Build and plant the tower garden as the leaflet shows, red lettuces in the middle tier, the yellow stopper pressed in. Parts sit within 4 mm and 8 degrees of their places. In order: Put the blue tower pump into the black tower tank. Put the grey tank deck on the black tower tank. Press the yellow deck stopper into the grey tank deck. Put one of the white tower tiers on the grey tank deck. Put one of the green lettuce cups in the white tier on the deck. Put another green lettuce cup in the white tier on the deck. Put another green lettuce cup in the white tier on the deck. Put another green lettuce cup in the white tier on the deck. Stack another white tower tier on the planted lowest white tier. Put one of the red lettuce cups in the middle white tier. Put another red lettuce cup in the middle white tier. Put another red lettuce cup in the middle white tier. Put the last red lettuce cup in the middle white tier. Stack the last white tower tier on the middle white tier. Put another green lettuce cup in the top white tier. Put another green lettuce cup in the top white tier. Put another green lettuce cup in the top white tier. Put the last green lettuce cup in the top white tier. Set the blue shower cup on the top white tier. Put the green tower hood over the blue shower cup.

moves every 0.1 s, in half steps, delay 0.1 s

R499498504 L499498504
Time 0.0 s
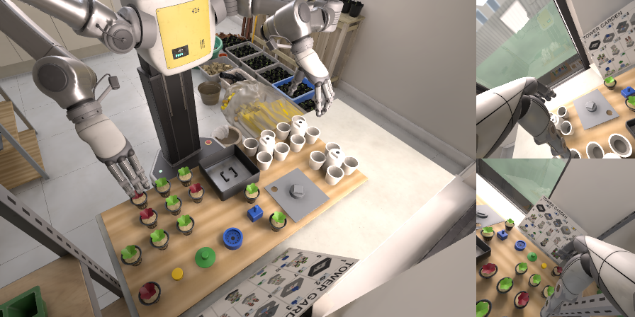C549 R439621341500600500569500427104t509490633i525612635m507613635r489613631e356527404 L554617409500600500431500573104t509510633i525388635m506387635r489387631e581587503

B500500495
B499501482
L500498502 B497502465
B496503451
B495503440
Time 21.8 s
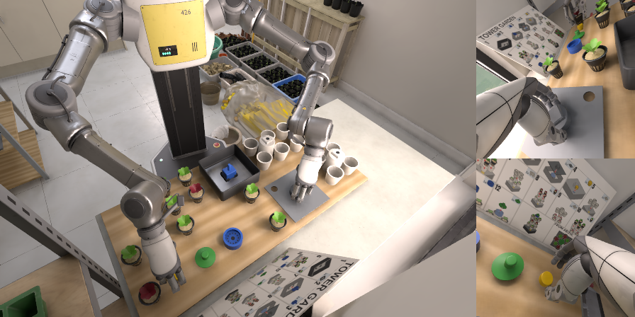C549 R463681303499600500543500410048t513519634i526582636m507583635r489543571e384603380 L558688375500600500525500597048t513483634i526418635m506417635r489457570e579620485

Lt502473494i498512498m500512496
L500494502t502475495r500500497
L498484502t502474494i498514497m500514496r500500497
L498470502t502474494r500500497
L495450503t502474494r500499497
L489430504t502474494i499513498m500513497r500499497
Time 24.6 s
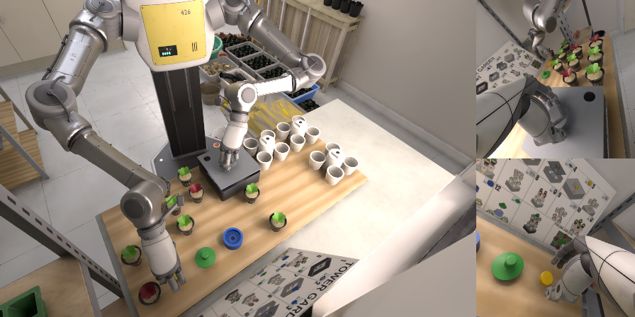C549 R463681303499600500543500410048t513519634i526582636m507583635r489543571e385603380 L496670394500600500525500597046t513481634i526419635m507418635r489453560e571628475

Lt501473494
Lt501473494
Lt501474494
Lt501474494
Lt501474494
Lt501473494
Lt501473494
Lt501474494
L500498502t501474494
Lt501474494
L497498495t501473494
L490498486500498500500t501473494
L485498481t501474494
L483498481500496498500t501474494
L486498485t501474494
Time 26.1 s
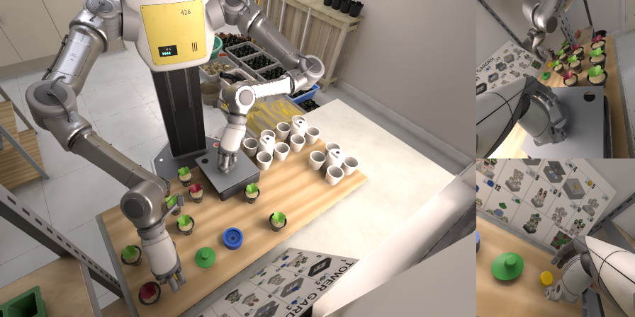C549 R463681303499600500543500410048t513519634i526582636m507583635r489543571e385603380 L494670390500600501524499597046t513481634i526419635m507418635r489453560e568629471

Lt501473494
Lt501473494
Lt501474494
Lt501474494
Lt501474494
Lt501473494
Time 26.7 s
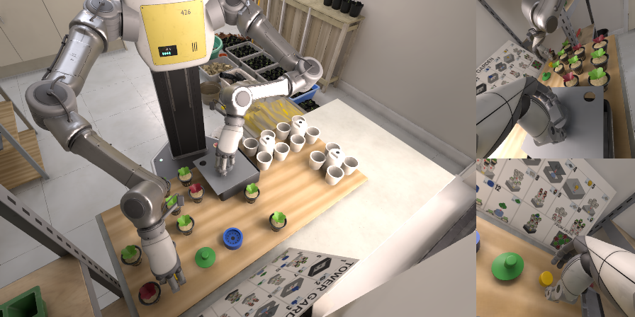C549 R463681303499600500543500410048t513519634i526582636m507583635r489543571e385603380 L493670389501600501523499597046t513481634i526419635m507418635r489453560e567629470

L500500502502500500500t501473494
L500504502506500501500t501474494
L500506502508500501500t501474494
L500508502t501474494
L500506500t501473494
L498504498t501473494
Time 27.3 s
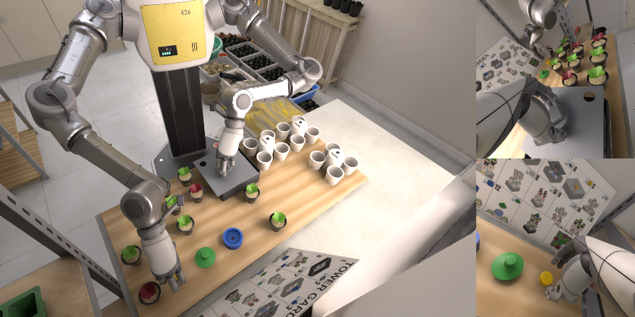C549 R463681303499600500543500410048t513519634i526582636m507583635r489543571e385603380 L493672389500600505523495597046t513481634i526419635m507418635r489453560e566629469

L498504498t501473494
L500506500498500500500t501473494m500512497
L500510502496500499500t501473494
L500498500500500500500t501473494
Lt501473494
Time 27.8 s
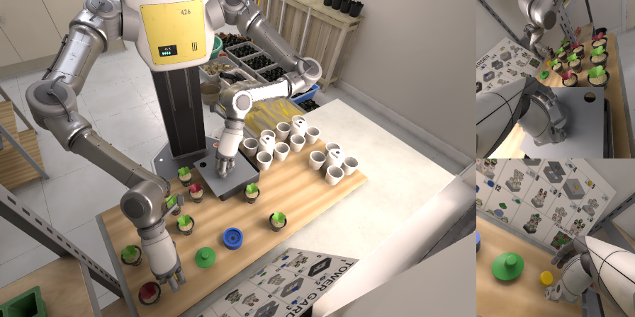C549 R463681303499600500543500410048t513519634i526582636m507583635r489543571e385603380 L493672389500600503523497597046t513482634i526420635m507419635r489453560e566629469

Lt501473494
Lt501473494
L498500502t501473494
Lt501473494
Lt501473494
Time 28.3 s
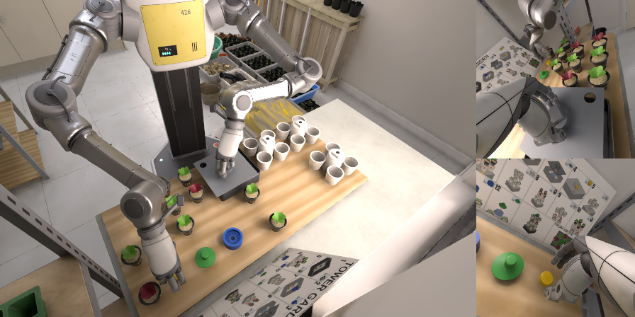C549 R463681303499600500543500410048t513519634i526582636m507583635r489543571e385603380 L493672388500600504524496597046t513482634i526420635m507419635r489453560e566629469

L500494500498498500500t501473494
L498488500t501473494
L498488502t501473494
Lt501473494
Lt501473494
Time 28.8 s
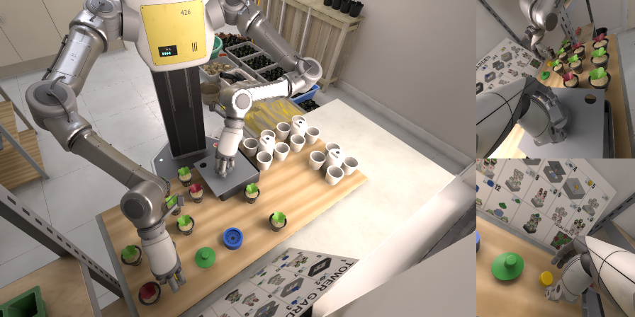C549 R463681303499600500543500410048t513519634i526582636m507583635r489543571e385603379 L493671388501600503523497597046t513482634i526420635m507419635r489453560e566629469

L500496502t501473494
Lt501473494
Lt501473494
Lt501473494
L498496500501494508500t502473494
L496494499499486516500t502473494
L496494501500488514500t502473494
Lt502473494
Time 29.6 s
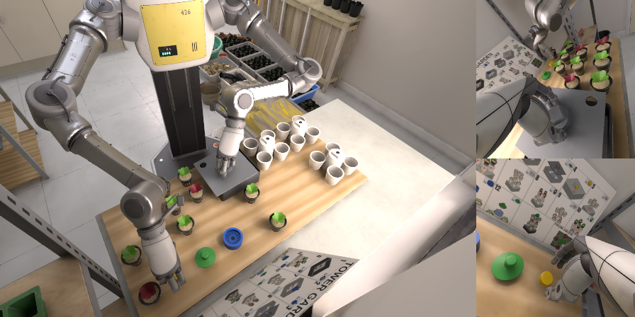C549 R463681303499600500543500410048t513519634i526582636m507583635r489543571e385603380 L493670388493600503518498598046t513482634i527421635m507419635r489453560e567631471

Lt502473494
Lt502473494
Lt502473494
Lt502473494
Lt502473494
L497500504498496512500t502473494
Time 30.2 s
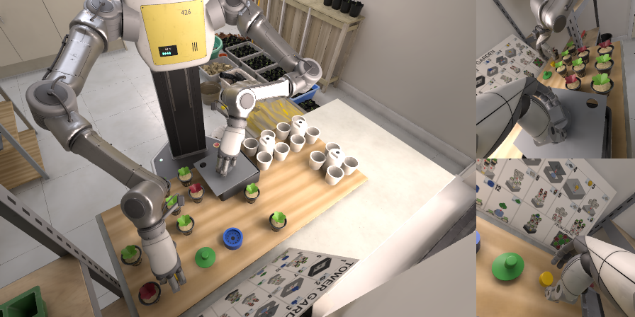C549 R463681303499600500543500410048t513519634i526582636m507583635r489543571e385603380 L493670388492600504517498598046t513482634i527421635m507419635r489453560e567631471

L499500504498492522500t502473494
L499498504499494518500t502473494
L498498502499496508500t502473494
Lt502473494
Lt502473494
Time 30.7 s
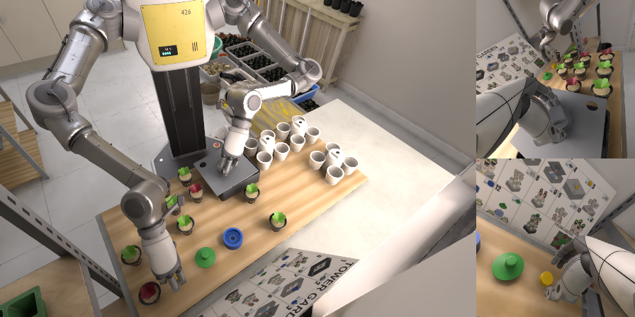C549 R463681303499600500543500410048t513519634i526582636m507583635r489543571e385603380 L493670388482598503515500599046t513482634i527421635m507419635r489453560e568633475

Lt502473494m499511497
Lt502473494
Lt502473494
L497498506t502473494
L499496508t502473494
L500492510t502472494
L504486513500500500500t502472494
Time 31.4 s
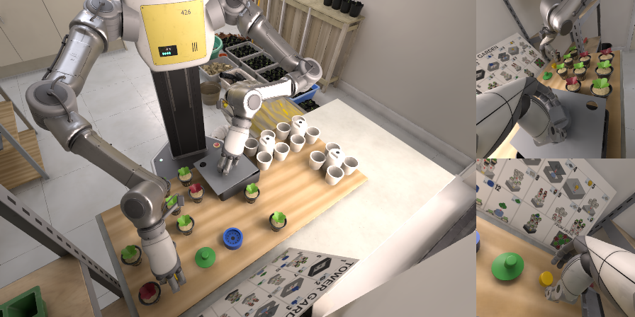C549 R463681303499600500543500410048t513519634i526582636m507583635r489543571e385603380 L493670389481598503515500599046t513482634i526420635m507419635r489453560e568633476

L508486515t502472494
L511490518500502500500t502473494
L509496516t502473494
L506498511t502473494
L501498506t502473494
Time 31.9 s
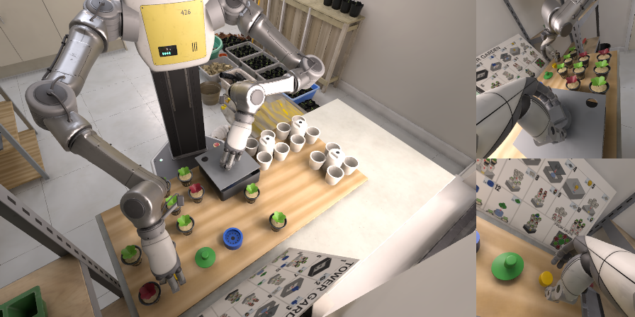C549 R463681303499600500543500410048t513519634i526582636m507583635r489543571e384603380 L495668393481598503516500599046t513482634i526420635m506419635r489453560e571631479

Lt502473494
Lt502473494
Lt502473494
Lt502473494
L503498505498502502500t502473494
L509500506498504502500t502473494
L509504506t502473494
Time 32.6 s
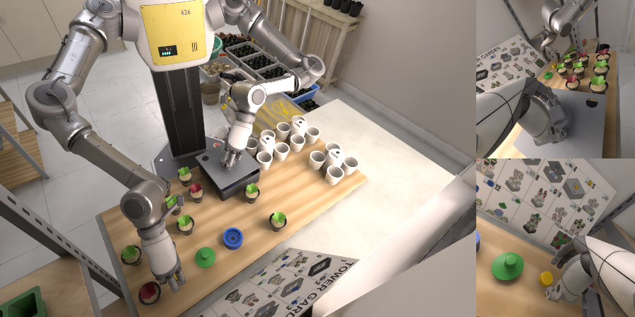C549 R463681303499600500543500410048t513519634i526582636m507583635r489543571e385603380 L496668393481598502517501599046t513482634i526420635m506419635r489453560e572632480

L504506503502502500500t502473494
L502508502504500501500t502473494
L500508502504500501500t502473494
L500510502t502473494
L500508502502500498500t502473494
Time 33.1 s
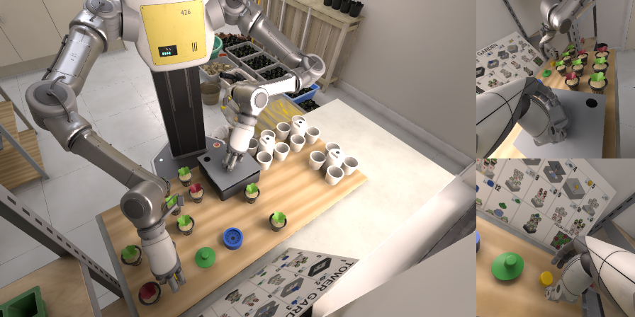C549 R463681303499600500543500410048t513519634i526582636m507583635r489543571e385603380 L497671394480598505518499598046t513481634i526420635m506419635r489453560e572632481

L498506500t502473494
L499504496t502473494
L498504498498500500500t502473494
L498504502496500501500t502473494
L499504506496500501500t502473494
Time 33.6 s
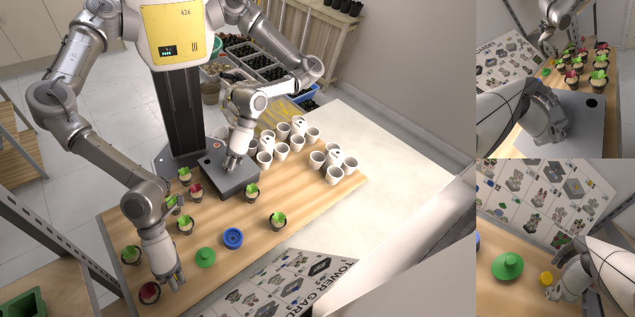C549 R463681303499600500543500410048t513519634i526582636m507583635r489543571e385603380 L497673393481598505518499598046t513482634i526420635m506419635r489453560e571632480

L501506506494500501500t502473494
L499504506t502473494
L499502504t502473494
Lt502473494i498513497
L500500502t502473494m500511498
Ri500499500 Lt502474494i498512497
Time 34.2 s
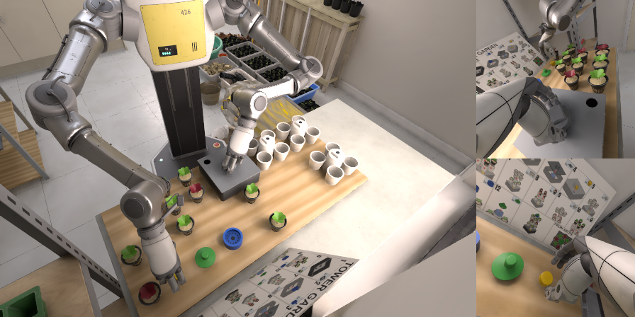C549 R463681303499600500543500410048t513519634i526582636m507583635r489543571e385603380 L497674393480598502518502598046t513482634i526420635m506419635r489453560e571635483

R500508502t501504500i500496500m499496500 Lt501488498i499506499m500505499
R500522502t501505500i500494500m499495500 Lt500501500i500500501m500500499
R497530504i500494500m500495500 L500498502i500499500
R499530504t501504500i500494500m500495500 L500496502m500499500
R500518502t501504500i500494500m500495500 L500488502t500500499i500499500
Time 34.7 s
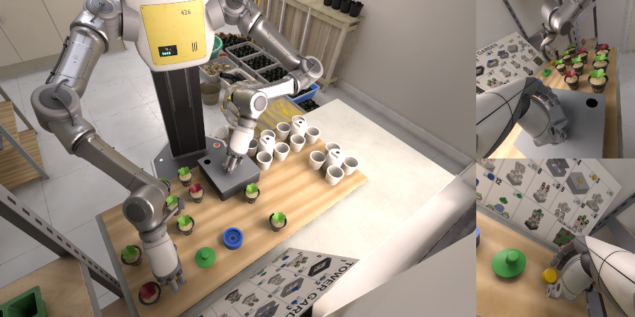C549 R462687303499600500543500410036t514524634i525575636m507577635r489543571e386607380 L497674394480598502518502598050t513484634i526418635m506418635r489453560e572635483

Ri500494500m500495500 L500478502t500501500i500499500m500498500
R497498504t501504500i500494500m500495500 L501468504t499504500i500495500m500495500r500501501
Rt501504500i500494500m500495500 L503462507t499507500i500492500m500492500r500502505
Ri500499500m500495500 L519462517498506498500t499508500i500489500m500490500r500503507
Rt500499500m500495500 L541466535499514494500t499508500i499490500m500491500r500503507e539448531
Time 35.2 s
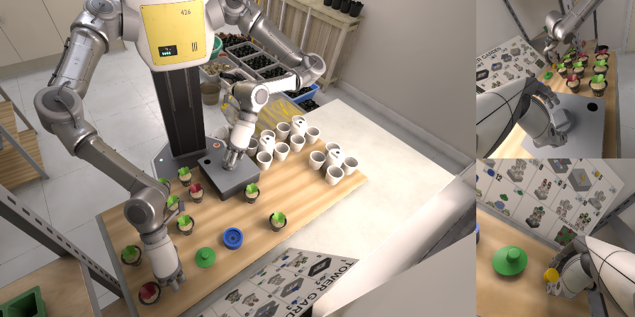C549 R462688303500600500543500410026t515527634i526569636m507569635r489543571e386608380 L499666395481598502519502598064t512490634i526410636m507409635r489455565e575629484

Rm500495500 L558474550497520491500r500501506e548438551
Rt500504499i500495499m500499499 L567482560496526489500
Rt501510498i499493498m500498498r500500498 L572488563496530487500m500499500
Rt501510499i499495499m500499499r500500497 L574492563496530485500r500500501
R500490502t501510498i499495499m500498499r500500497 L572496563498528488500
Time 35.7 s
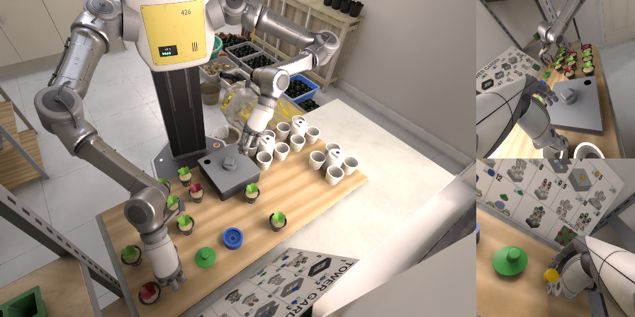C549 R462688303499600500543500410024t515527634i526568636m507568635r489543570e386608380 L515662409491600501540503592075t511495634i525404636m507404635r489456571e585616498

R500476502t501510498r500500497 L571500563498526488500
R499456506t501509498i499494498m500497499r500500497 L562504553498522489500
R500434514t501509498i499493498r500500497e485460493 L546508540499514494500
R503420531t501509498r500501497e475448494 L526514525
R504416549t501510498m500496498r500501497e466448496 L510522512
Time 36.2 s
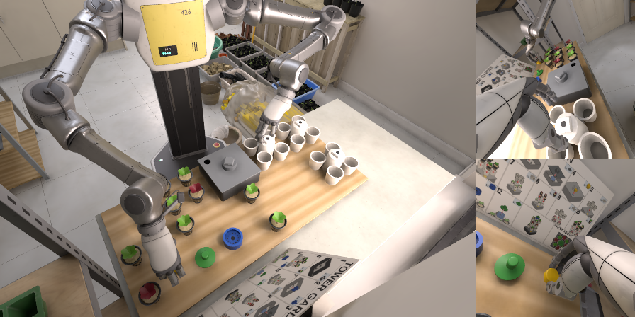C549 R463675306500600499542499409024t515528634i526568636m507568635r489544565e381599379 L532664422500600499557501582076t511495634i525404636m507404635r489457571e591600518

R508424570t501511498i499492498r500501497e466452498 L499518504
R512438585t501512497m500495498r500501497
R512454597t501512497
R513466604t501512497r500501498
R513480606
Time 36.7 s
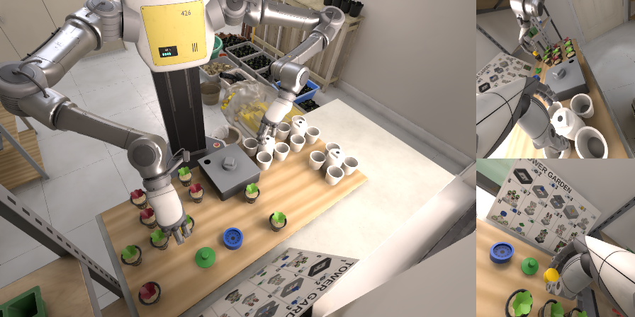C549 R466660326500600498542499409023t515528634i526568636m507568635r489545561e373591379 L533666423500600500557500582076t511495634i525404636m507404635r489457571e591601519

R514488608e498492500
R514494608e504496499
R514500610e511504498
R514508610e514516498
R514508608e521518497
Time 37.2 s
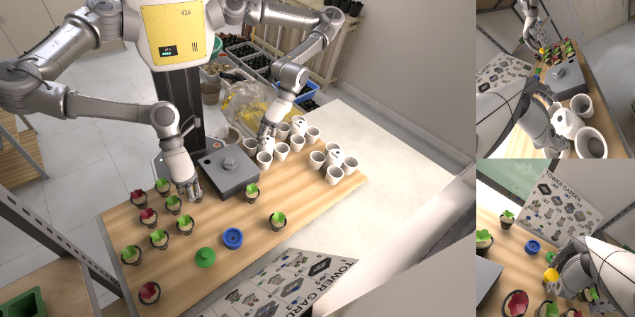C549 R470658358500600499542499409023t515528634i526568636m507568635r489546560e371591380 L533666423500600500557500582076t511495634i525404636m507404635r489457571e591601519

R514512608e527522496
R514518608e537528496
R514520608e543530497
R513524606e549530498
R511524591
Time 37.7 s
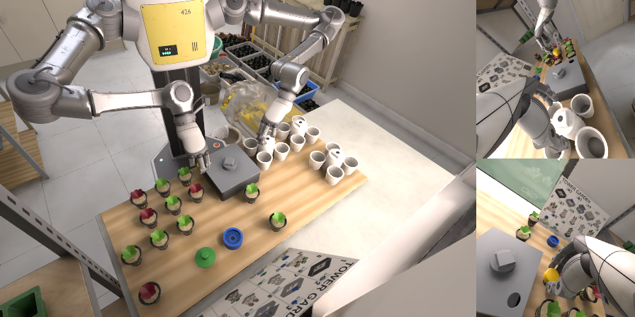C549 R474662384500600499542499409023t515528634i526568636m507568635r489546560e378596379 L533666423500600500557500582076t511495634i525404636m507404635r489457571e591601519

R510522573
R504524547
R500526522
R499518508
hold
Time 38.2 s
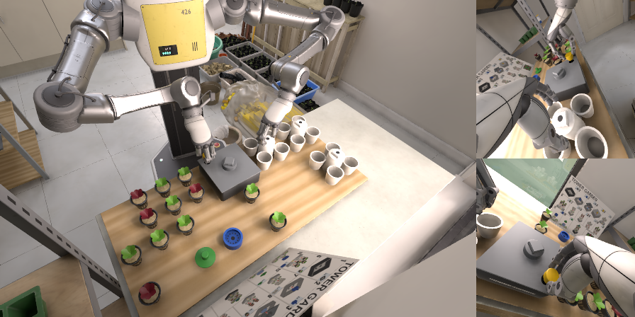C549 R476669398499600499542500409023t515528634i526568636m507568635r489546560e387606380 L533666423500600500557500582076t511495634i525404636m507404635r489457571e591601518

hold
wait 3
R498500500t502512497i498492497m499496499r500501500
hold
hold
hold
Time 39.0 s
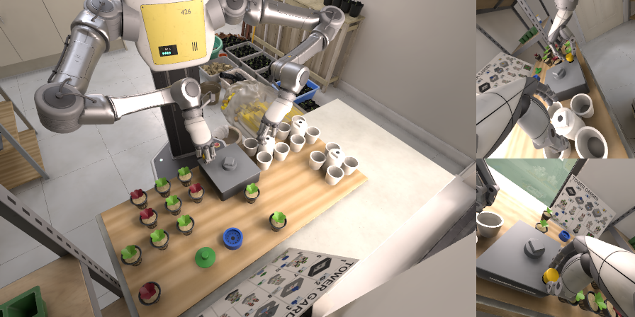C549 R476670397499600499543500410023t515528634i526568636m506568635r489547560e387606380 L533666423500600500557500582076t511495634i525404636m507404635r489457571e591601519

R498500500t503523493i498486496m500491497r500499501
R499504496t505537486i497479493m500485493
R497508495t506541482i496477491m499483491r500500501
R496510499t506542482i495476490m499482491
R498510502t506541482i495475490m499481491r500501499
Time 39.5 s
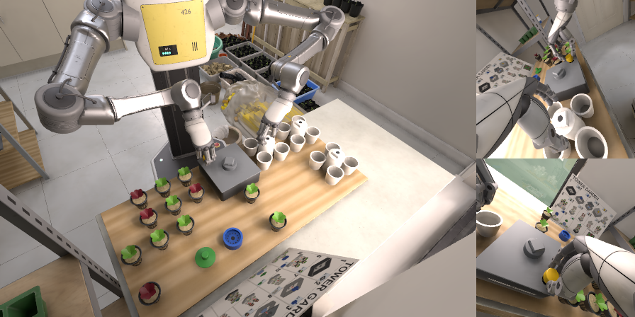C549 R476671397499600499543500410021t515530634i526568636m506566635r489546561e387607380 L533666423500600500557500582076t511495634i525404636m507404635r489457571e591601519

R498510502t506541482m500482492
R498508502t506541482
R498508502t505541482
R498508500t506541482e502500500
R498498502t506542482
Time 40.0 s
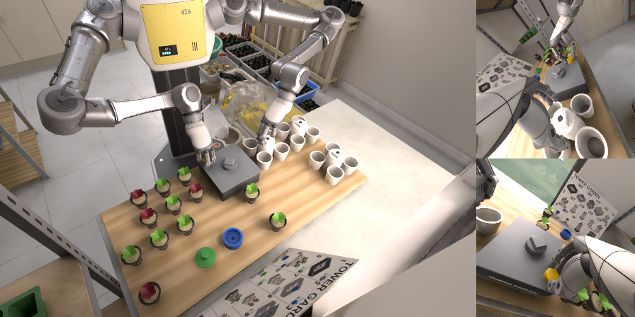C549 R476674397499600499543500410021t515530634i527567636m506566635r489547560e387608380 L533666423500600500557500582076t511495634i525404636m507404635r489457571e591601518

Rt506542482
Rt505541481
Rt505541481
Rt505541481
Rt505541481i495475489
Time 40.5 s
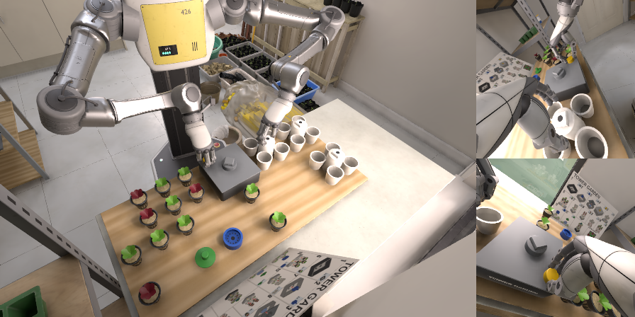C549 R476674397499600499543500410020t515530634i527567636m506566635r489547560e387608380 L533666423500600500557500582076t511495634i525404636m507404635r489457571e591601518

Rt505541482
R498504500t505541482
R500510502t505540482i491475489m500484492
R500516502t505541482
R500520502t505541482
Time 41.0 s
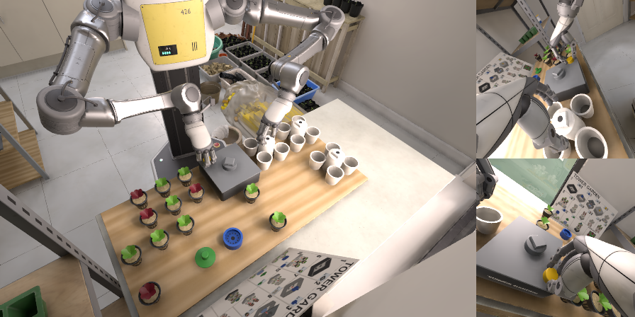C549 R476674397500600499543499410019t515530634i529567636m505565635r489547560e387608380 L532666423500600500557500582076t511495634i525404636m507404635r489457571e591601518

R498522502t505541482i499475490m501483491
Rt505542481
R498516502t505542481
R500508502t505541482
R500502502t505541482i494477491
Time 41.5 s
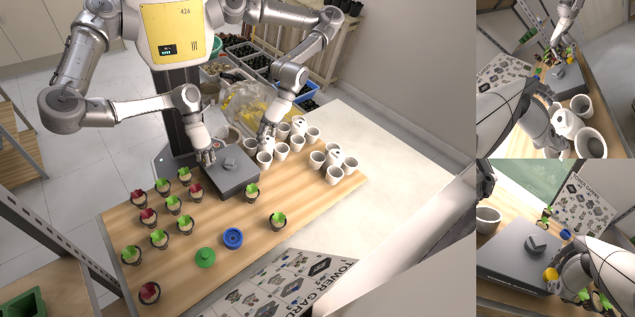C549 R476674396500600499542499409020t515530634i528567636m507565634r489547560e387609381 L532666423500600500557500582076t511495634i525404636m507404635r489457571e591601518

R500498502t505541482
R499496504t505541482
Rt505541482
Rt505541482m498482491
Rt505541482
